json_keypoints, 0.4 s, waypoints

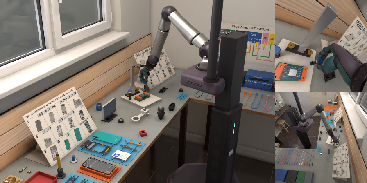R 593 -20 109, -3 -2 -100, 96 -29 -2, 19, tips 14 28 124, 23 61 125, 5 64 126, -10 43 56, -22 42 51. Base. Camera -903 1639 1053, 62 -66 -42, -73 -68 -1
{"arm": {"points": [596.7, -17.1, 228.5, 574.6, -14.0, 108.9, 612.3, -25.5, 108.1], "thumb": [14.1, 28.0, 123.9], "index": [23.0, 61.3, 124.8], "middle": [5.4, 63.5, 125.6], "ring": [-10.2, 42.6, 56.1], "little": [-22.0, 42.1, 50.9]}, "base": [0.0, 0.0, 0.000]}

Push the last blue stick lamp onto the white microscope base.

{"arm": {"points": [596.9, -17.2, 217.8, 582.1, -16.7, 98.1, 605.3, -23.8, 97.6], "thumb": [15.4, 47.9, 117.9], "index": [21.8, 53.4, 121.9], "middle": [5.3, 52.3, 121.1], "ring": [-10.6, 42.1, 55.7], "little": [-21.6, 42.1, 50.9]}}
